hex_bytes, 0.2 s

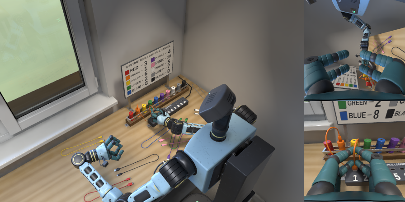R -8 1194 1104, -62 23 75, 77 3 63, 0, tips 19 -3 132, 19 7 132, -19 9 131, -19 -7 131. L -158 1036 739, 92 -1 39, 7 98 -16, 19, tips 19 18 109, 19 -18 109, -19 -18 109, -19 18 109. Base. Camera 1294, -1 70 71, 100 2 0

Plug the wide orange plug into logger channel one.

7EC80081E800800800FFF800800800800800800800800800800800800800800800800800800D33800800800800800800800800800800800800800800800
